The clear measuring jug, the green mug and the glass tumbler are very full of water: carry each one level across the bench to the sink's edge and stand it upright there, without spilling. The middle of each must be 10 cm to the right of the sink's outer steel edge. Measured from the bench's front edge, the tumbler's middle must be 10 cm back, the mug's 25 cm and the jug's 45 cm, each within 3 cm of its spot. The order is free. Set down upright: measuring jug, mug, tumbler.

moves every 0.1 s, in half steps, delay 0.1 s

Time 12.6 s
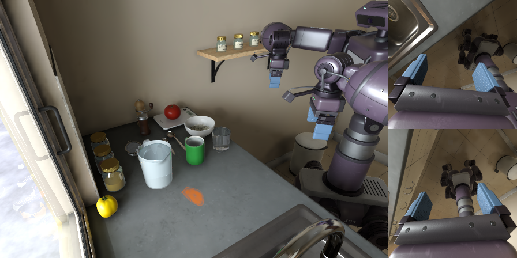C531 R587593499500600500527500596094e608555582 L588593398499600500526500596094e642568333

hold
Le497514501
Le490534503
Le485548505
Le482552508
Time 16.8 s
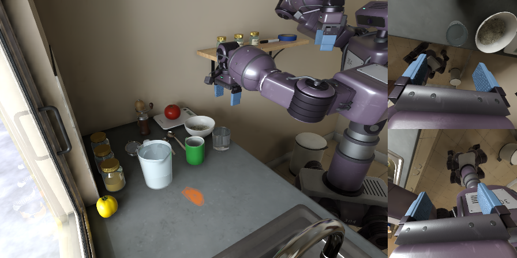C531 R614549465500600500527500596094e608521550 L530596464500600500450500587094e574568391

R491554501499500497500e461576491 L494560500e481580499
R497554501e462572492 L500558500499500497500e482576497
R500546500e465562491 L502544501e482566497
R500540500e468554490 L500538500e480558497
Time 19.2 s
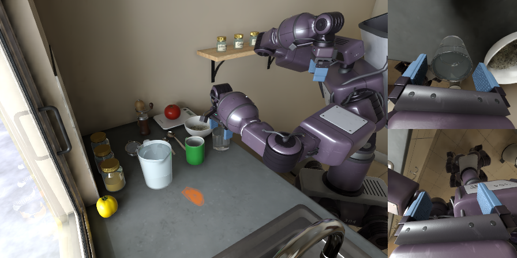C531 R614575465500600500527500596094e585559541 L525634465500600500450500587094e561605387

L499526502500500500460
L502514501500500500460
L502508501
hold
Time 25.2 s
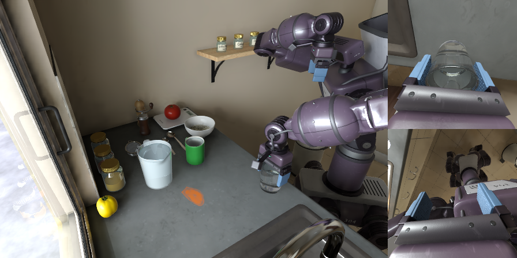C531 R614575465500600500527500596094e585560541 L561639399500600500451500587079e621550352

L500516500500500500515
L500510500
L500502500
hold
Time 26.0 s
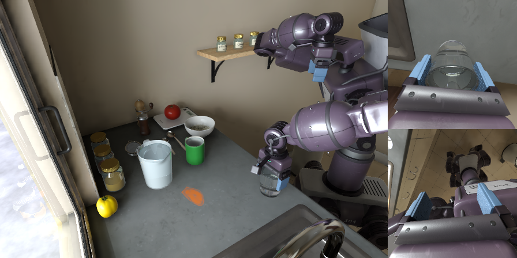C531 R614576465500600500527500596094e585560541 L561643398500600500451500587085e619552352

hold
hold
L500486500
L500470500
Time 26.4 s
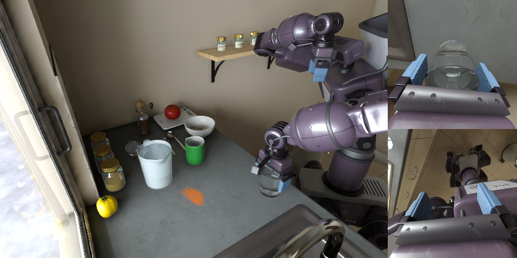C531 R614575465500600500527500596094e585560541 L561643398500600500451500587094e619552352

L500442500
L497424501500498500500
L486424509500494500500
L471440521500488500500
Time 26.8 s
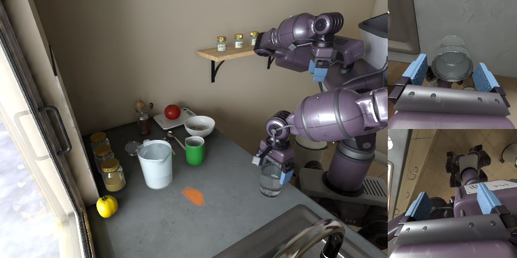C531 R614575465500600500527500596094e585560541 L561634398500600500451500587094e624547353

L448466536500478500500
L431486546500468500500
L425498550500464500500
L425500550500464500500e394632491
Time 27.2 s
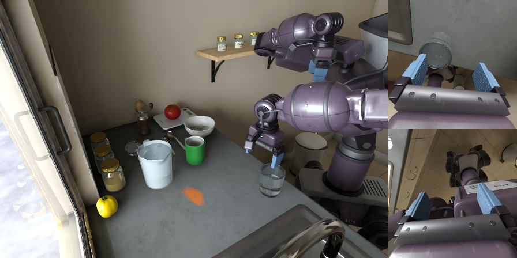C531 R614575465500600500527500596094e585560541 L551623406500600500437500578094e615556351

L422500553500464500500e394624508
L417500558500464500500e393608532
L418504556500464500500e400588547
L418502556499464502500
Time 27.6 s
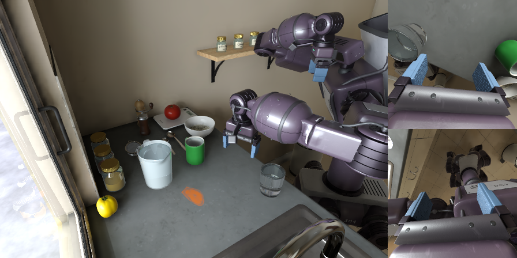C531 R614575465500600500527500596094e585560541 L535623418500600500418500558094e592582353

L420500557497462501500
L418502556497462501500
L416502556499462502500
L419502554501464503500
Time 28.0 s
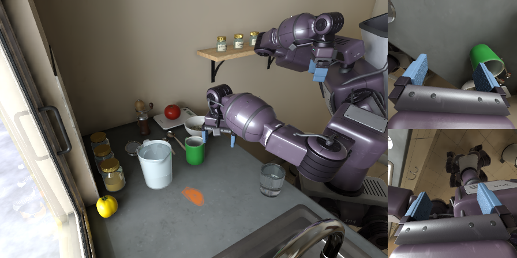C531 R614575465500600500527500596094e585560541 L517623431501600499405501532094e574595368

L422500551499466502500e444504573
L426502548499472502500e450486569
L441500537499482502500e464486555
L461500523e479494537
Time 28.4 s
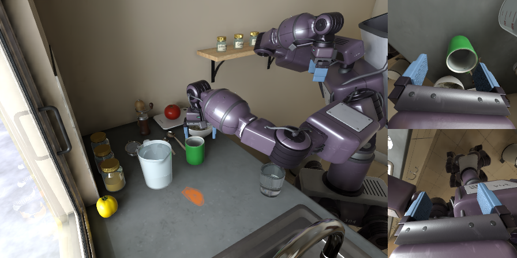C531 R614575465500600500527500596094e585560541 L501623443501600499400501508094e562597385

L481500510501498503500
hold
hold
hold
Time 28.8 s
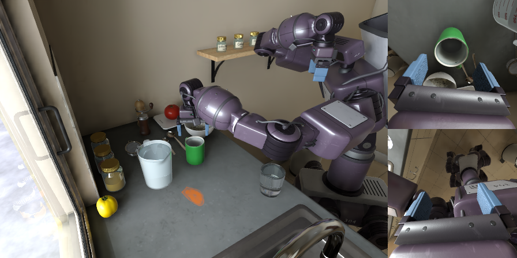C531 R614575465500600500527500596094e585560541 L496623446500600500400500504094e559596390

hold
hold
L500498500
L499498497
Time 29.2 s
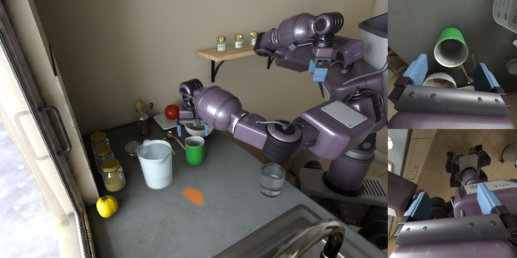C531 R614575465500600500527500596094e585560541 L496623446500600500400500504094e559596390

hold
hold
hold
hold
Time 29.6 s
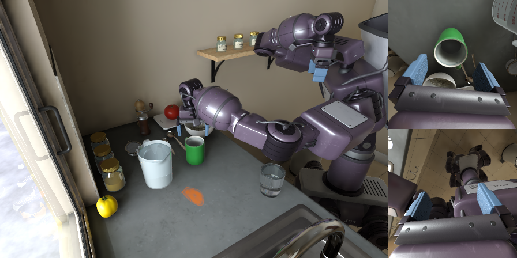C531 R614575465500600500527500596094e585560541 L496622446500600500400500504094e559596390

L503508499
L503520497
L505538493
L505552491
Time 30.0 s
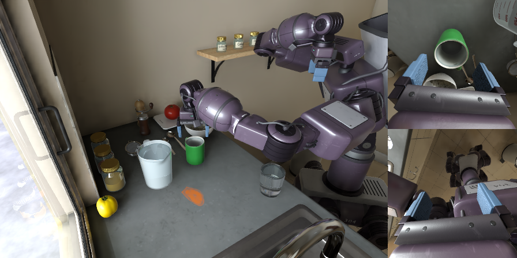C531 R614575465500600500527500596094e585560541 L496624446500600500400500504094e559597389

L505558493
L501556498
L500546500
L500532500500500500460
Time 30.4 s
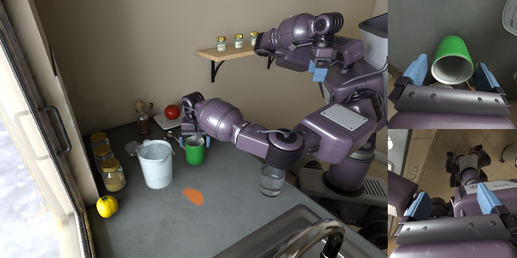C531 R614575465500600500527500596094e585560541 L497636444500600500400500504094e561602387

L500522500500500500460
L500516500500500500460
L500508500
hold
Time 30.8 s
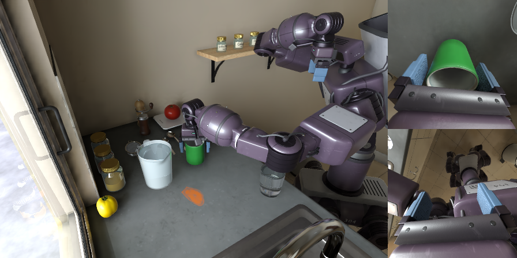C531 R614575465500600500527500596094e585560541 L497642444500600500400500504094e561605387

L500500500500500500460
L500500500500500500490
L500500500500500500490
L500500500500500500490
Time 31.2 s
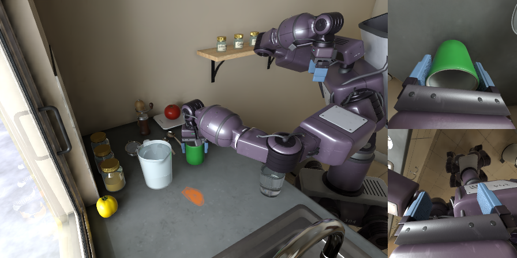C531 R614575465500600500527500596094e585560541 L497642444500600500400500504079e561605387

hold
hold
hold
hold
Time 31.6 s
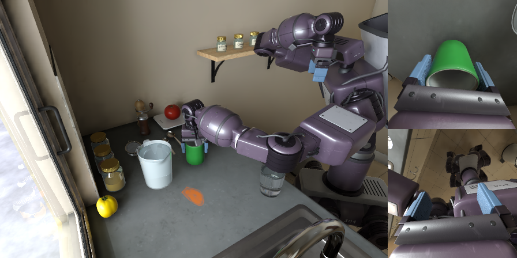C531 R614575465500600500527500596094e585560541 L497642444500600500400500504079e561605387

hold
hold
hold
L499502502
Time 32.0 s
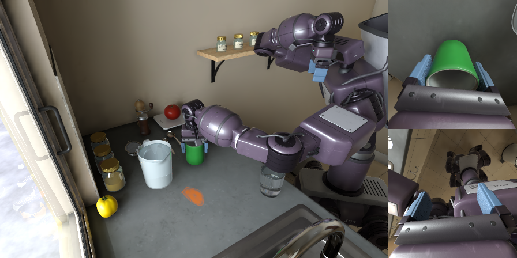C531 R614575465500600500527500596094e585560541 L497642444500600500400500504079e561605387

hold
hold
hold
L499496502
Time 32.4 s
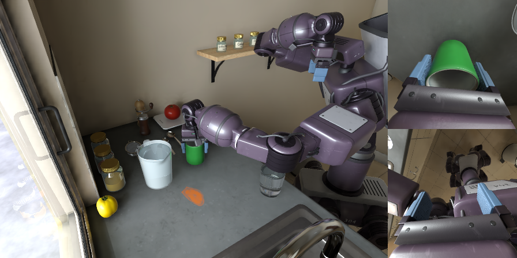C531 R614575465500600500527500596094e585560541 L497642444500600500400500504079e561605387

L499490502
L499478502
L500464500
L500466500
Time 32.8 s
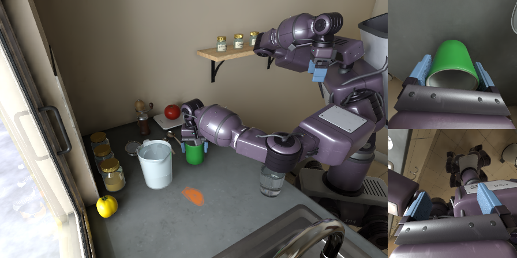C531 R613576465500600500527500596094e585560541 L496642445500600499400500504079e561604387

L500476500
hold
L500494500
hold
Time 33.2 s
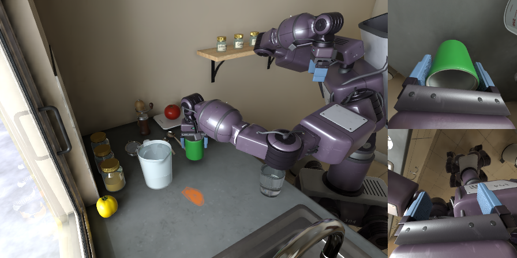C531 R614575465500600500527500596094e585560541 L496636445500600500400500504079e560602387

hold
hold
hold
hold
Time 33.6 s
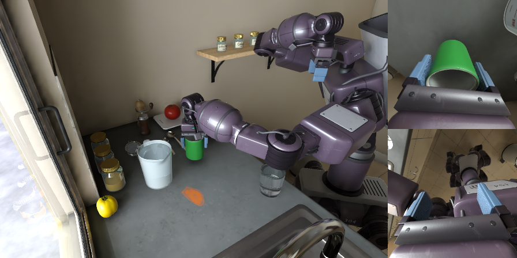C531 R614575465500600500527500596094e585560541 L496636444500600500400500504079e560602387

hold
hold
L503496497
L506496490
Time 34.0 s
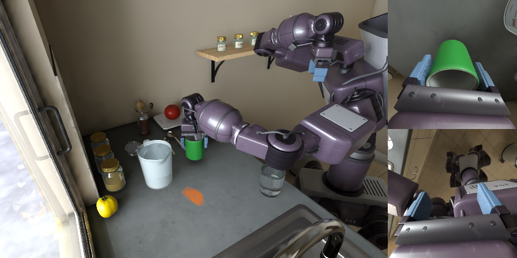C531 R614575465500600500527500596094e585560541 L496636444500600500400500504079e560602387

L510496480
L518496470e518490470
L524496460e526486461
L530496445e535486449
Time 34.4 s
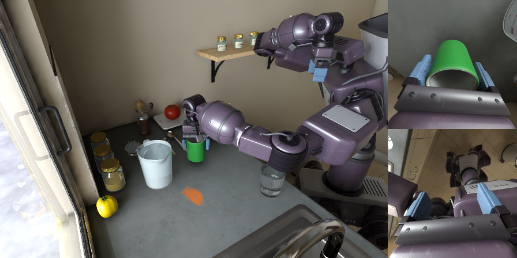C531 R614575465500600500527500596094e585560541 L499636440500600500400500504079e563602383

L537496433e544484442
L540496423e552480437
L544494420e557472436
L544496419e560468439
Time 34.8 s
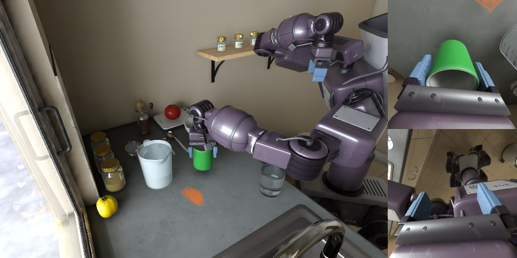C531 R614575465500600500527500596094e585560541 L505636426500600500400500504079e572598371

L545496417501500498500e565462444
L545496417e567456449
L547494417
L545496417
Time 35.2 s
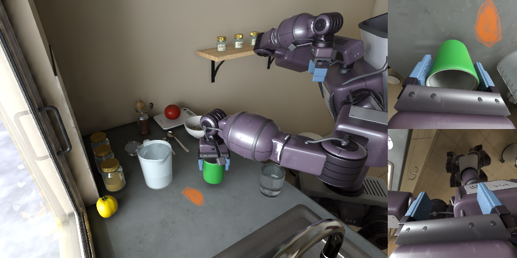C531 R614575465500600500527500596094e585560541 L514636408500600500400500504079e585590358

L542496418
L541494422
L540494430
L533496442
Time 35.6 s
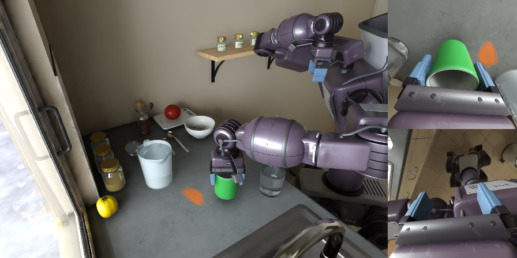C531 R614576465500600500527500596094e585560541 L523636390500600500400500505079e599578350

L527498453
L517504466
L513508477
L507514488
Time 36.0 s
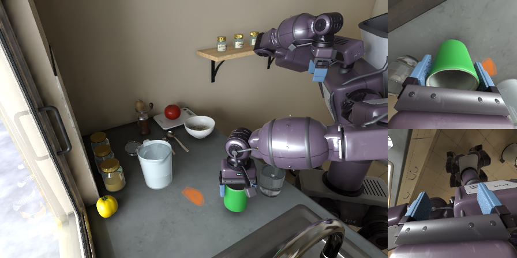C531 R614576465500600500527500596094e585560541 L528637380500600500400500505079e607569349

L505518493
L501518498
L502516501500500500515
L502508501
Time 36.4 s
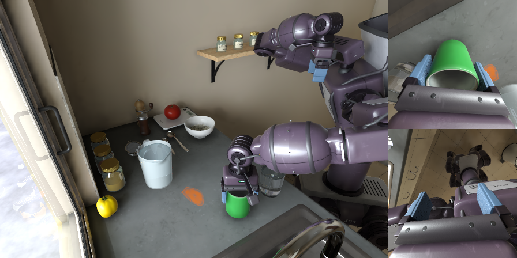C531 R614576465500600500527500596094e585560541 L530641377500600500400500505079e607569349

L502504501
L499504502500500500500
hold
hold
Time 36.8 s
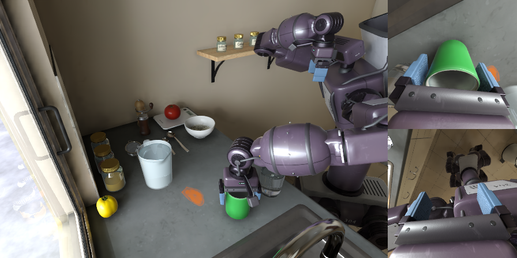C531 R614576465500600500527500596094e585560541 L530643378500600500400500504094e607570349

hold
hold
hold
hold
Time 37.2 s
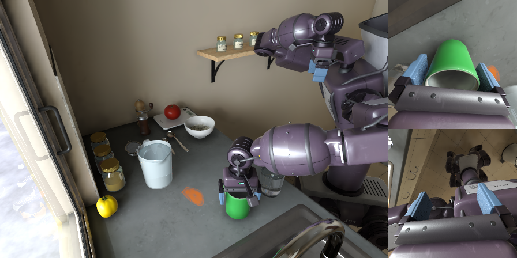C531 R614575465500600500527500596094e585560541 L530643378500600500400500504094e607570349

hold
hold
hold
L500488500
